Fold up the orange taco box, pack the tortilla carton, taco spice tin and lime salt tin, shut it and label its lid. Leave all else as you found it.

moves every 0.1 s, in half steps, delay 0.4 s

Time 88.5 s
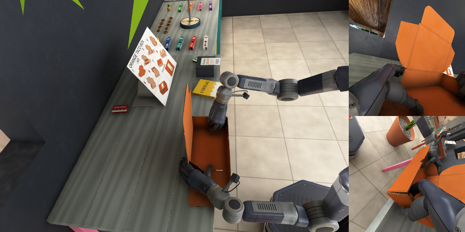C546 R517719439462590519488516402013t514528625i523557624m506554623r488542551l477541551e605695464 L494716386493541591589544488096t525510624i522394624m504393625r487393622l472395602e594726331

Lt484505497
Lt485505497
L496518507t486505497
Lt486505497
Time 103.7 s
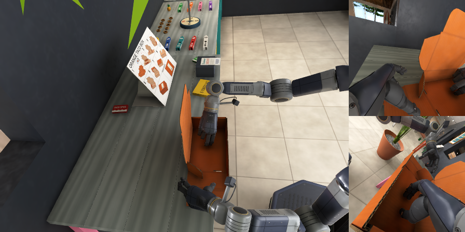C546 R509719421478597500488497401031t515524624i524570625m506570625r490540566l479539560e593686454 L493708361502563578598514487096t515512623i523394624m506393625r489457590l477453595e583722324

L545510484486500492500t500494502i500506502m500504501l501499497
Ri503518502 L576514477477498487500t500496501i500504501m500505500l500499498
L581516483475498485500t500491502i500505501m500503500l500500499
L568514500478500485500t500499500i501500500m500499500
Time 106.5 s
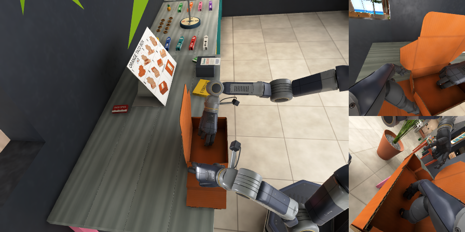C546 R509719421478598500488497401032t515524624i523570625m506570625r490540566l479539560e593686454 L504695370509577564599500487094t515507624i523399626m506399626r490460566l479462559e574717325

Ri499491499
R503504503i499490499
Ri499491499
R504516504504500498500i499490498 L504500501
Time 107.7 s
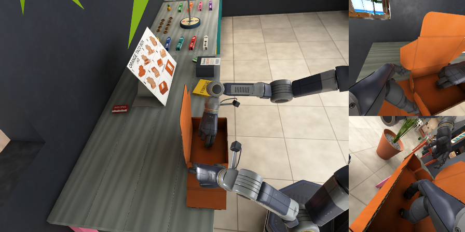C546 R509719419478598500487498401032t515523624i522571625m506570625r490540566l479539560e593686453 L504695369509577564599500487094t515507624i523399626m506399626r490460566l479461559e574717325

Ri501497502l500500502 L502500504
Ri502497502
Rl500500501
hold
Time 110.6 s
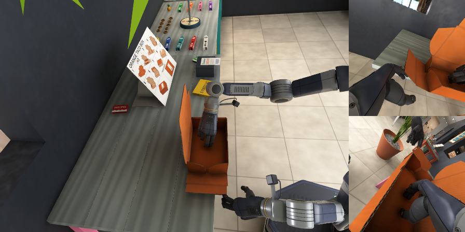C546 R509719419478598500487498401031t514524624i524570626m506570625r490540566l478539560e593686453 L527709352488563576596487525048t515478626i522415627m506416625r490460563l479461557e615727334

Ri501501501 L498484528487510505500
Rt501500500i501504501 L500496508
Ri501505502 Li501500500
Ri501506502 Li500501501
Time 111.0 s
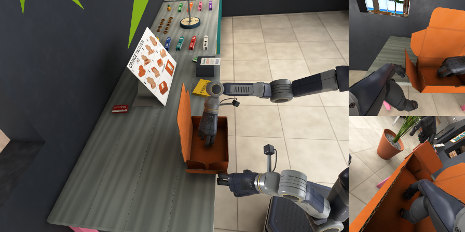C546 R509719420479598501487498401028t514523624i524563624m506570625r490540566l478539560e593686453 L526699364494577564599499510078t515498625i524405625m506407625r490460564l479460558e598726329

Rt501500501i501508503 Li500502501
Ri501509503 L499498513497506503500t500499500i500504501m500501500
Rt502499501i502510503 L498492534492514509500i500505501
Ri502511503 L495488550485520513500t500497500i500503500e470492494
Ri502512503 L495490555482526516500t501489501i500506501m500505500r500500499l501500499
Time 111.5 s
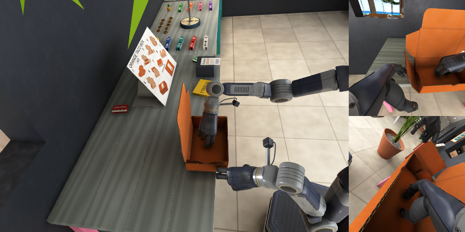C546 R509720420479598502487499401027t514524624i523563623m506570625r490540566l478539560e593686453 L526698365495579561600500508080t515500624i524403625m506406625r490460566l478461560e593725329

Rt502497500i502513503 L495498553481528518500t501481500i500509501m500510500r500500497l501500497
Ri502514503 L496510551479530519500t501475498i500512500m500513499
Rt502497500i502515503 L495520544478534521500t500487498i500509499m500508499r500500497l501500497
Ri502516503 L494528538477536522500t499514500i501498499m500495500r500500502l500500502
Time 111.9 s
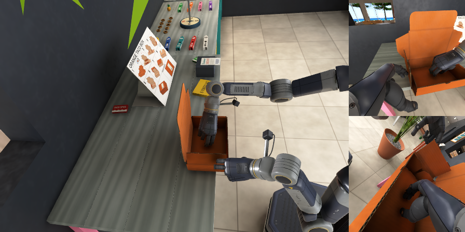C546 R509719420479598502488499401027t514525625i523564624m506570625r490540566l478539560e593686453 L525696372496582557600506499077t515499624i523407625m506407625r490460566l478461560e589724329

Ri502517503 L493536529477536525500t499518501i502496500m500493501r500500502l500500502
R504528504i503518503 L492538517477534525500i502494500m500495501
Ri503518503 L492532506478534523500i501499500r500500501l500500501
Rt500499500i503518503 L494524495481534526500i500501500
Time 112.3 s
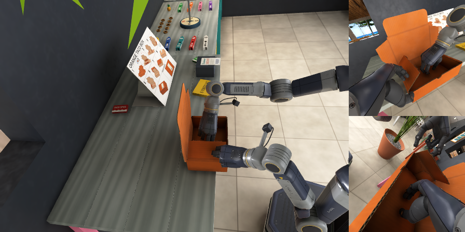C546 R509719421479598502488499401029t516523624i523565624m506570625r490540566l478539560e593686453 L524699382494591542593520470042t516476623i522418625m506420624r490460563l479461556e585723329

Rt499501500i503519503 L494516489483532528500
L491512489481534523500
Rt499501500i504519502 L488508492481538521500t500499500
Ri504519502 L487508493479538519500m500500501
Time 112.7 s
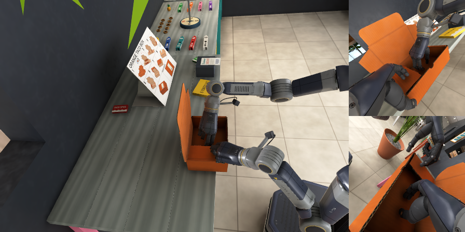C546 R509719421479598502487499401031t516523624i523567625m506570625r490540566l478539560e593686453 L522705385484595528577529443065t515493624i524412625m506414625r490460565l479461559e589724328

Ri504520502 L489508498478536518500t500497500i499502500m500501500
L489510503475534521500t501490500i499505500m500505500r500499499l500500499
Ri504521502 L492512506474532522500t501482499i499510500m500510499r500500497l500500497
L493512507473532524500t502472495i499515499m500515497
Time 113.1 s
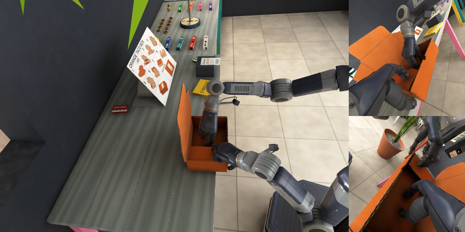C546 R509719421478598501487499401030t515523624i523568625m506570625r490540566l478539560e593686454 L520706383473594521552532421065t515493624i524413625m506413625r490460566l479461559e589724327

Ri504522501 L490512507472530521500t501486498i500509500m500508499r500500497l501500497
L490514505475526515500t499511501i501499500m500497501r500500502l500500502
L487514505478522509500i501499500m500496502r500500502l500501502
Ri504522502 L483516503479520502500t499512501i501499500e460480490
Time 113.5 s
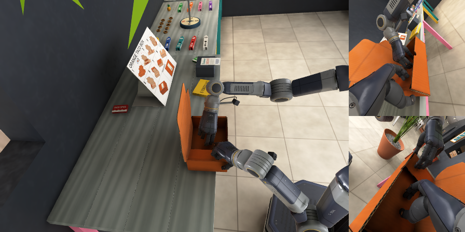C546 R509719421479598501487499401030t515523624i524568625m506570625r490540566l478539560e593686454 L517708384461592511524521405045t516479624i523419625m506420625r491460564l479461557e584722325

Ri504522502 L482518499479516497500t500497500m500501500r499500502l500500502e456476489
L480518495477514495500t501488499i500504500m500503499r499499500l500499500e457474496
Ri504522502 L480516492476512494500m500503499r500499499l500499499
L481516488474512492500r500499498
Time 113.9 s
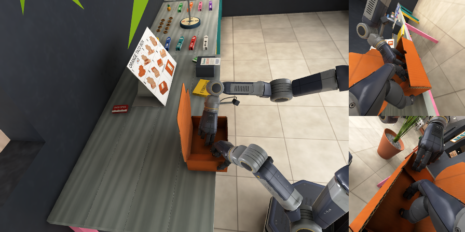C546 R509719422478598502487499401031t515523624i524569625m506570625r490540566l478539560e593686454 L515710385453588502503505400049t515485624i523421625m506422625r491460564l479461558e578719324

Ri503522501 L484516485477510492500t500496499i500504500m500502500r500500498l501500498
Ri503523501 L488512489483506495500i500505499m500503500
L491508492490502496500t500498500i500505500
Lt500498500
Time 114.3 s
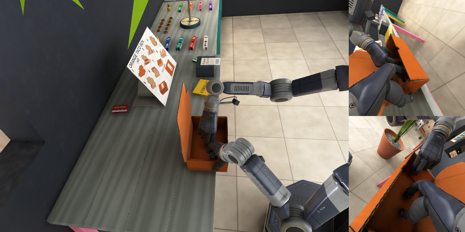C546 R509719422478598501487499401031t515523624i524569625m506570625r490540566l478539560e593686454 L511714384457590491492486401038t516476624i524422625m506424624r490459564l478460558e569714322

Ri504516501 Li500504500m500502500
Ri504513501 Lt500497500m500502500
Ri504510501 Lt500496500i500503500m500503500
Ri503508500 Lt500495499i499504500
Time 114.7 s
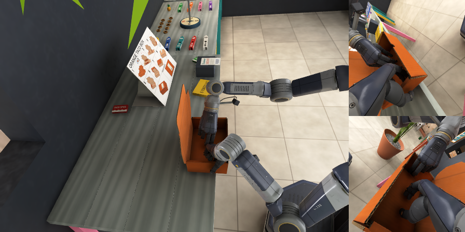C546 R509719421478598501487498401034t515523624i523576626m506570625r490540566l478539560e593686454 L509716382460590483487476404032t516473623i524425625m506427624r490460562l479460557e563710323

Ri503506500 Lt500493498i499505499m500503499r500499499l500500499
Ri503504500 L500502500t500491498i499506499m500504499
Ri503503501 Lt500491498i500506499
Ri503501501 Lt501490497i500506499m500504499r500500499
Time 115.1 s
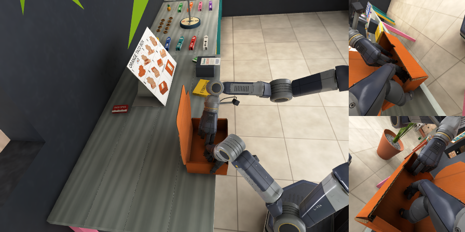C546 R509719421478598501487498401036t515523624i524579627m506570625r490540566l478539560e593686454 L509716381460590483487476404028t516472624i524427625m506430624r490460562l479460557e563710322

Ri503500501 L500502500t501488497i500507499m500505499l500499499
Ri502500501 Lt501487497i499508499r500500499
Ri502499501 L500500500503500500500t501486496m500506498
Ri502498500 L499496499510500498500t501484495i499509498m500507498r500500499
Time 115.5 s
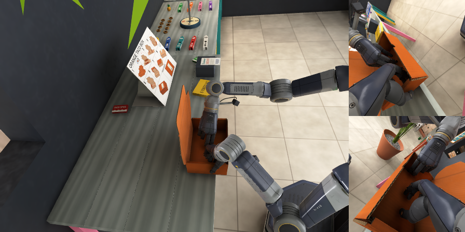C546 R509719421478598500487497401035t515523624i524577626m506570625r490540566l478539560e593686454 L509716381460590483487476404026t516471623i524429625m506431624r490459562l479460556e563710322

Ri502497500 L499494499515500498500
Ri502496500 L500492500515500498500t501482495i499510498m500508498l501500499
Ri501496500 L500490500513500498500t501481494r500499499
Ri501496500 Lt501480493i499510498m499508497
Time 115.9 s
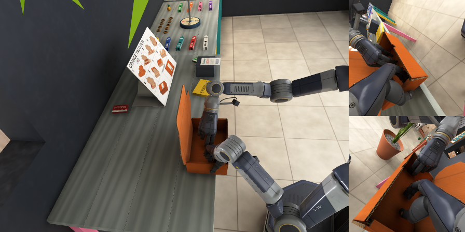C546 R509719420478598500487497401034t515523624i524575626m506570625r490540566l478539560e593686453 L509716381460591485487479403025t516470624i524429625m506432624r490459561l478460555e564710322

Ri501495500 L501494501501500501500t501478492i499511497m499510497r500499499l500500499
Ri501495500 Lt501477491i499511497r500500499
Ri500494500 Lt501476491i499512497m500510497
Ri500493500 Lt501474490m500511496r500500499l500499499
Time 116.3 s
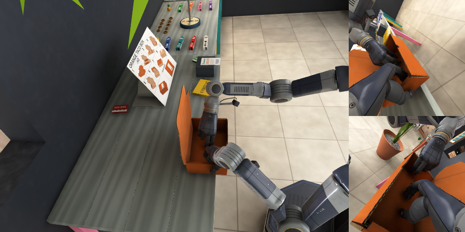C546 R509719420478598500487497401033t515523624i525574626m506570625r490540566l478539560e593686453 L509715381462592495487489401021t517468624i523432625m506434624r490458560l479460554e566712321

L502496504
Ri500492500 Lt501472488i498513496m500512495r499499499
hold
Lt501471487i498515496m499514495r500499499l500500499
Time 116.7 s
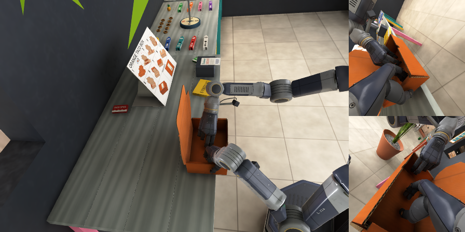C546 R509719420478598500487497401033t515523624i524573626m506570625r490540566l478539560e593686453 L509715381461592496487490401019t517468624i524433625m506435624r490458559l479459553e567712321

hold
Lt501471486i498515495m499515494r500500499
hold
Ri501499500 Lt501472487i498513496r500500499
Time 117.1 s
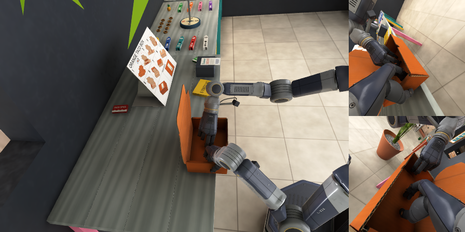C546 R509719420478598500487497401031t515523624i524569626m506570625r490540566l478539560e593686453 L509715381461592496487490401016t517465623i524434625m507435624r490457558l478459552e567712321

Lt501472486m499511495
Ri501500500 Lt501471486m499511495
hold
Ri501501501
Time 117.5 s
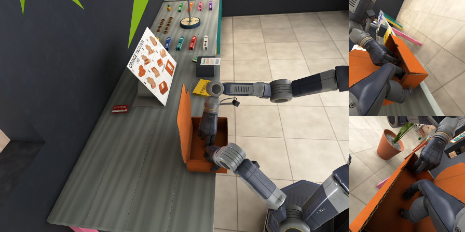C546 R509719420479598501487498401030t515523624i523567625m506570625r490540566l478539560e593686453 L509715381461592495487489401006t517462623i523440624m506441623r490457557l478459552e567712321

Ri501502501 Lm500511495
L501496501507500498500t500472485
Ri502503501 L500494500515500498500
L500494500518500498500
Rt499500500i502503502 L501494499520500496500
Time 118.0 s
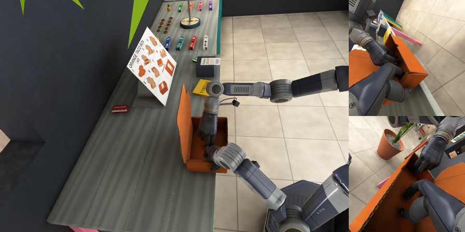C546 R509719420479598501487498401030t515524624i523567625m506570625r490540566l478539560e593686453 L509715381461592495487489401004t517460623i523441624m505442623r490457556l478459551e566712321

L501496499515498498500
Ri501504502 L501496501508498500500
hold
hold
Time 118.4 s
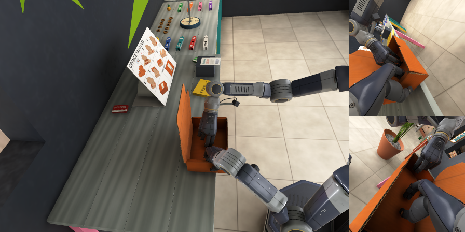C546 R509719420478598501487498401030t515524624i524568624m506570625r490540566l478539560e593686453 L509714381462593503486498401004t517461623i523442624m506442624r490456556l478459551e569714321

Ri502505502 L501504501499500499500t499474487i500506498m499510495l500500499
Rt501500500 L500512503494500500500t498478490i500504499m500507497
L500518503492500500500t497481492i500502499m500506497
Ri502505501 L502524504493500499500t496484494i500501500m500505498
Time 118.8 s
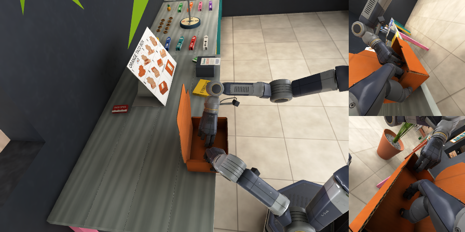C546 R509719420479598501487498401030t514524624i524568625m506570625r490540566l478539560e593686453 L509714381463592509487505401004t517461623i523442624m506442624r490456557l478459551e571715321

L502532504493500499500t496486494i500501500m499504498
Ri502505501 L502538504491500497500t500487496i499504499
L500544503490500496500t501488496m500503499
L501550501490500496500t501488496i499503499
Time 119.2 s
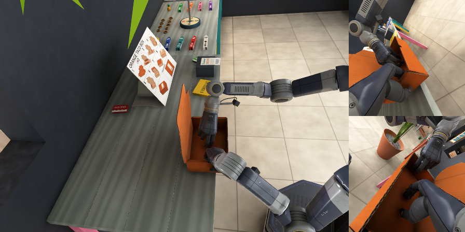C546 R509719420478598501487498401030t515524624i524569626m506570625r490540566l478539560e593686453 L509715381462592506487501401005t517461623i524442624m507442624r490456556l478459551e570715321

Ri502505501 L501556501488500495500t501488496
L501562499488500495500
L501560499i500501500m500501500
Ri503504502 L501558496495500490500t501487496
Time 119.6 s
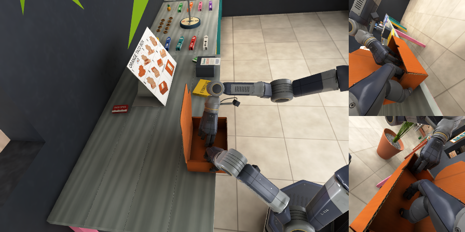C546 R509719420478598501487498401030t515524624i523569625m506570625r490540566l478539560e593686453 L509716381460592502487496401006t515463624i523443624m506443623r490457554l478459550e570714321

hold
hold
hold
Ri504504501
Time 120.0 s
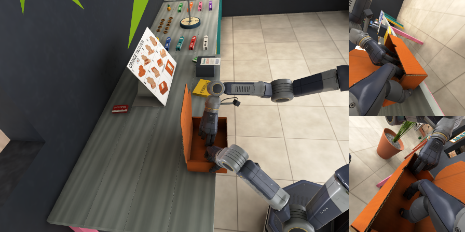C546 R509719421478597501487498401031t515524624i523571625m506570625r490540566l478539560e593686453 L509716382457590496488490401007t515466624i523444624m506444623r490457552l477459550e569714322

Lm500499500
Ri504503501
Li500499500
hold
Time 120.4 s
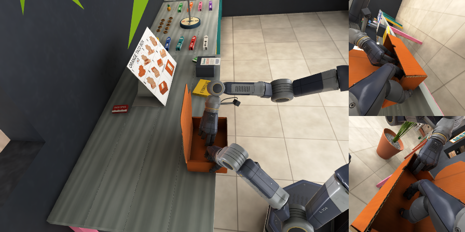C546 R509719421478597501487498401031t515524624i523571626m506570625r490540566l478539560e593686453 L509717382457590495487489401008t514467625i523444624m506444623r489458552l477459550e569714322

hold
hold
hold
Ri503503501
hold
hold
hold
Ri503502500
hold
hold
hold
Ri502502501
hold
Ri502502502
hold
Ri503501502
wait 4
Ri502502500
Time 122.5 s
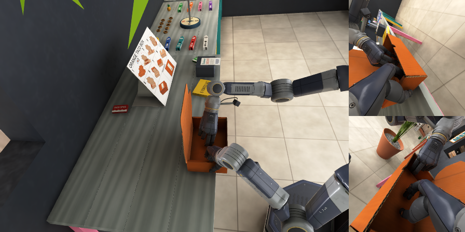C546 R509719421478597501487498401031t515524624i524570626m506570625r490540566l478539560e593686453 L509717382457590495487488401009t514467625i523443624m506443623r489458552l477459550e569714322

hold
hold
hold
hold
hold
hold
hold
hold
hold
hold
hold
hold
Ri503501501
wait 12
Ri502501502
hold
hold
hold
R504498504i502502500 L500542492t503482494i500502499m500502499l501500501
R506464503 L500532492501500490500t504476491i499505498m499504498
R501460501 L500530494t504476491m499504498
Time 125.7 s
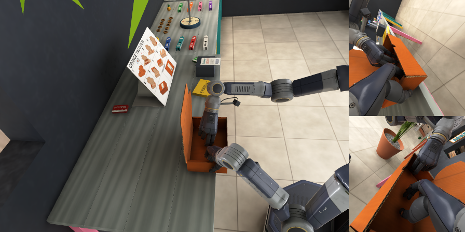C546 R509719420478597501487498401030t515524624i524569626m506570625r490540566l478539560e593686453 L509717382457590495487488401009t514467625i523443624m506443623r489458552l477459550e569714322

Ri499500499 L501528499t504476491i499505499m500504499
Ri498499499
R500500500
hold
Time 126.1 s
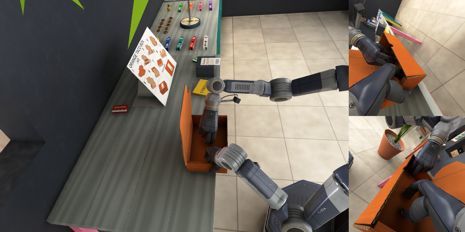C546 R510714421479598503487500401031t515524624i525571626m506570625r490540566l478539560e593685454 L509717381459591494487488402005t513465624i523445623m506445622r490457552l478459551e569714322

R500502500 L500500500500500500500
hold
R501500501
L504504498t503478492i499507497m499505497
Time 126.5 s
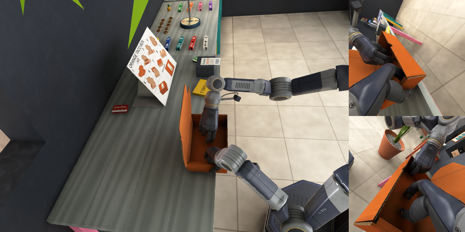C546 R510713421479598504487501401031t515524624i524570625m506570625r490540566l478539560e592684454 L509717381459591495487489401005t513465624i522445624m506446622r490457553l478459551e569714322

hold
R506486500
R515428498499500501500 L506500497500502494500
R530384503496502502500t500499500m500501500 L501496496501504493500
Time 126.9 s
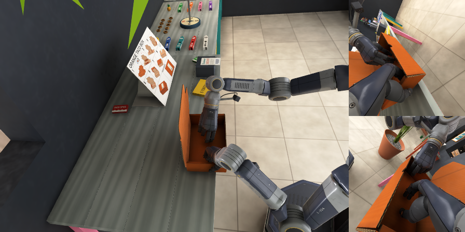C546 R510713421480598504487501401031t515524624i524570625m506570625r490540566l478539560e592684454 L508717382459591495487489401005t514464624i523443624m506445623r490457554l478459551e569714322

R551416531489510500500 L479496502501502496500
R567466560483516501500 L458498507t502479491i499508497m500506497
R572488575480518501500 L449500510
R574490577480520501500t500499500i500501500m500501500 L448502509
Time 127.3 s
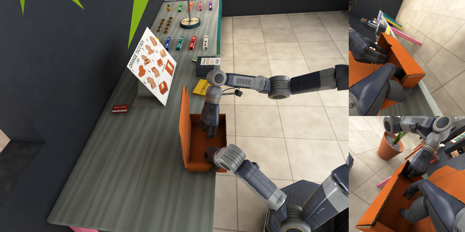C546 R512702421479598503487500401031t515524624i524570625m506570625r490540566l478539560e592682455 L508717381461592496486489402005t514463624i523443624m506444623r490456554l478459551e568713322

R573490574482520499500e564546537 L448502506
R573490571482520499500 L449500508t501485495i499505498m500504498r500500501
R575490572482520499500 L451500509t500496499i500502500m500501500
R573490574480518501500t500499500i500501500 L455502507t500501500i500499500m500499500r500500501
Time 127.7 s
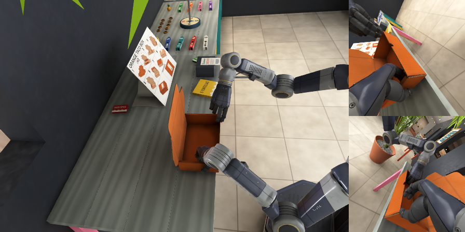C546 R526693434477597493476488404032t515524624i524570625m506571625r490540566l478539560e600689464 L499716383462592496485489402005t514464624i523443624m506444623r490456554l478459551e562709323

R572490572482518502500e565526524 L465500506t500501500i500498500m500498500r500500501
R573490571483518501500m500501500e571518533 L479498502r500501500
R575488572482518499500e572510534 L492500500i500501500m500501500r500500499
R573484571480518501500e575506531 L499500501t500499499i500501500m500499500
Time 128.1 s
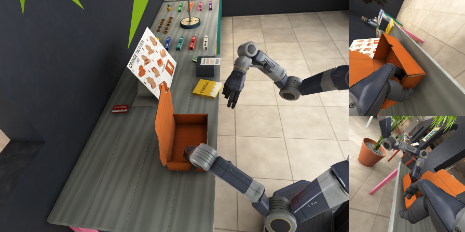C546 R542690450475595483461474411034t515523624i524571625m506571625r490540566l478539560e614699471 L487716384462592496486489402007t514465625i523443625m506444623r490456555l478459551e556703325

R572480570482520502500e573500530 Lt499498499
R572480570483520501500t500499500e569496526 Lt499501498i500497500m500496500r500501501
R571478571482518499500e567490524 Lt500502498i500495500m500495501r500503503l501502503
R565480563483516501500e559490519 Lt500502499i501495501m500495502r500504506l501502505
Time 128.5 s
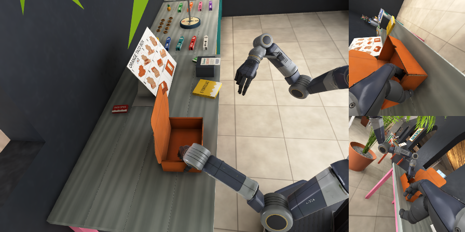C546 R558688466470592474450462422035t515522624i524572625m506572625r490540566l478539560e630703477 L483716385462592496486489402011t515469625i523442624m506443623r490456554l478459551e553700326

R538488535 Lt500502500i501496501m500496502r499501507
R509498508497502500500 Lt500501501r500501507
R497500497 Lr500500506l500500502
Lr500500511
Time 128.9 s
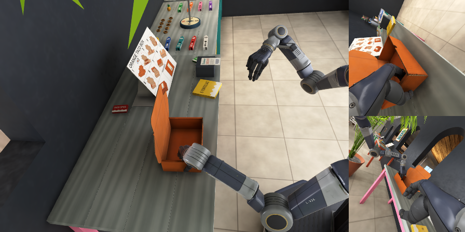C546 R573683481465587466439451437036t515521624i524572625m506572625r490540566l478539560e646703483 L483716385462592496486490402017t515470623i523439624m506439624r490458556l478460553e553700326

Lt501499500l500500502
Lr500499510l501500502
hold
R501498496 Lr500499504l501500501
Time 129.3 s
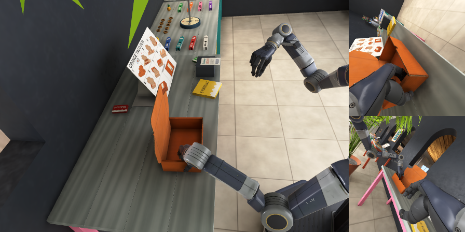C546 R576682484464586465438449440036t515521624i524572625m506572625r490540566l478539560e650702484 L483715386461592496486490402021t514472624i524436625m506436625r490460560l478461557e553700326

Ll500500501
Lr499500501
Lt500498500r500501499
Lt500499500i500498500m500498500r500501498
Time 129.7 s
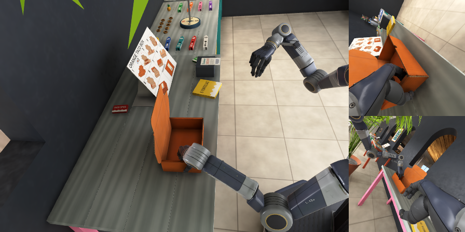C546 R576682484464586465438450440036t515521624i524572625m506572625r490540566l478539560e650702484 L483717386462592496486490402021t515472624i524436625m506436625r490459571l479461559e553700326

L501486496506500500500t500502500i500497500m500497500r500501497
L501466496513500498500t500500499i500499500m500499500r500501497
L500444497514500497500t500505500i500496500m500496500r500500497
L500426497510500498500t500501500i500499500m500499500r500500498
R501500499 L507426490511494494500t500505500i500495500m500495500r500500498
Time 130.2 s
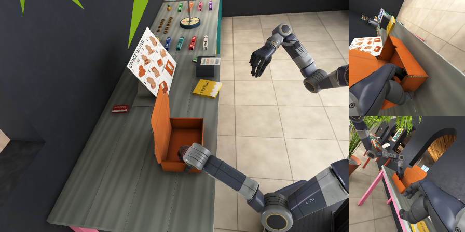C546 R576682484464586465438450440036t515521624i524572625m506572625r490540566l478539560e650702484 L483716385462592496486490402022t515472625i524435625m506435625r490459572l479461560e553700326

L516440480515484484500t500501500i500499500m500499500r500500498
L526456466519474474500t500505500i500495500m500495500
L532468459520468467500t500501500i500499500m500499500
L537476458523464464500t500504500i500496500m500496500
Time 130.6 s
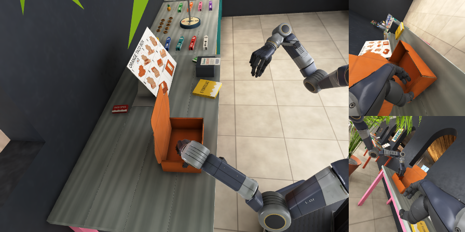C546 R576682484464586465438450440036t515521624i524572625m506572625r490540566l478539560e650702484 L483703385464593504486499401028t515475624i524432625m506432625r490459568l479461560e550697326

L535478456523464464500t500501500i500499500m500499500e519520479
L535478456523464464500t500504500i500497500m500497500
L537480458523464464500t500501500i500499500m500499500
L537482460524466462500t500503500i500497500m500497500
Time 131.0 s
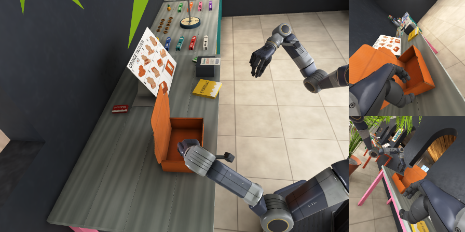C546 R576682484464586465438450440036t515521624i524572625m506572625r490540566l478539560e650703484 L490694378482598513509515401035t515478624i524428625m506428625r490459567l479461560e550697324

L537482460524466462500t500501500i500499500m500499500
L537482458523464464500t500503500i500498500m500498500
L537482458521464462500t500501500
L535482459521466462500t500502500i500498500m500498500e528518479
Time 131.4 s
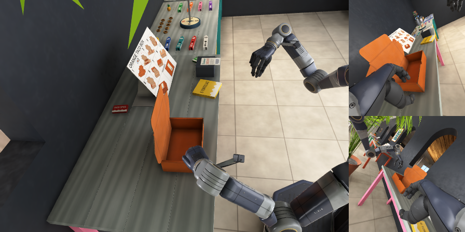C546 R576682484464586465438450440036t515521624i524572625m506572625r490540566l478539560e650702484 L499690369503596529541525412041t515481624i524425625m506425625r490459567l479461560e556702320

L534482461523466464500i500499500m500499500e531516469
L531482461523464464500t500502500i500499500m500499500e534516469
L531480461524464462500t500501500e533514468
L531480461524466462500t500501500i500499500m500499500e533514473
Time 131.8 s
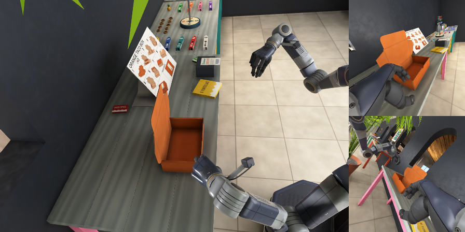C546 R576682484464586465438450440036t515521624i524572625m506572625r490540566l478539560e650702484 L507685361519585549570524433045t515483624i524423625m506423625r490459567l479461560e562708319

L530480462523466464500m500499500e533512473
L522486474516474474500e525508482
L511494488508490488500e510504493
hold
